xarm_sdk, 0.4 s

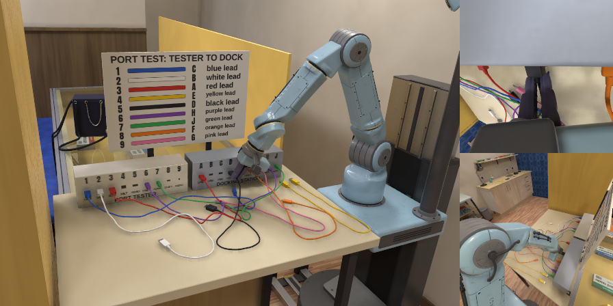R 547 -60 56, 42 -22 -88, -90 -1 -43, 5. Base. Camera 1057 973 599, -39 -84 -38, -91 41 5
arm.set_servo_cartesian([546.5, -59.9, 55.7, -153.9, -11.6, -95.0])
arm.set_gripper_position(63)
base.move(0.0, 0.0, 0.0)

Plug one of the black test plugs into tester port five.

arm.set_servo_cartesian([546.7, -52.7, 55.7, -154.0, -11.5, -94.9])
arm.set_gripper_position(0)
